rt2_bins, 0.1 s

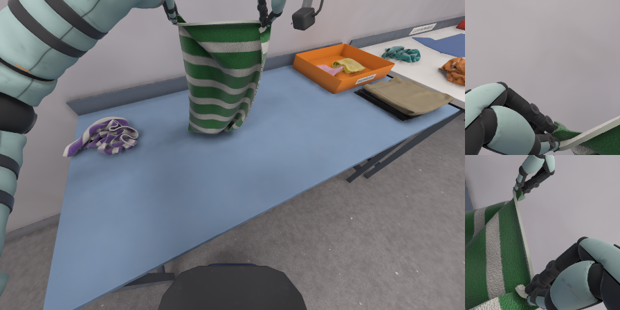R 621 -70 1186, 58 0 -82, 58 71 41, 0, tips 11 33 105, 18 37 104, 3 43 106. L 665 136 1185, 58 0 -81, -79 -26 -56, 0, tips 12 -32 105, 19 -44 106, 4 -41 105. Base. Head 0 40. Camera 192 0 1277, 60 0 -80, 0 -100 0

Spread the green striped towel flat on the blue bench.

0 130 126 139 129 123 126 255 128 128 128 128 128 128 128 128 128 127 126 139 127 124 129 255 128 128 128 128 128 128 128 128 128 128 128 128 128 128
